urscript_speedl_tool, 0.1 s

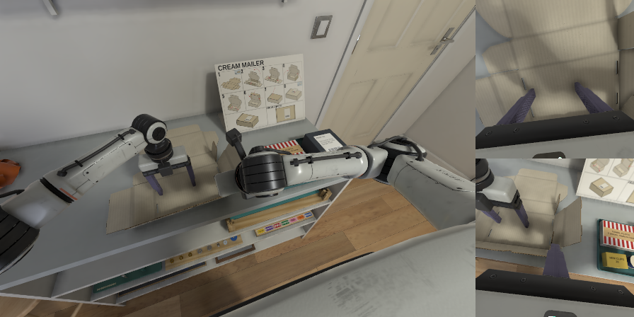R -12 432 302, -20 83 53, 94 0 35, 0. L -216 528 342, 0 100 1, 95 0 32, 103. Base. Head -18 48. Camera 543, 0 74 67, 100 0 0

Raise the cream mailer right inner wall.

speedl(in_tool([0.032, -0.064, -0.012, -0.06, -0.66, 0.11]), a=5) # right
rq_move(255) # right
speedl(in_tool([0.000, 0.000, 0.000, 0.00, 0.00, 0.00]), a=5) # left
rq_move(47) # left
set_base([0.000, 0.000, 0.00])
set_head([0.00, 0.00])
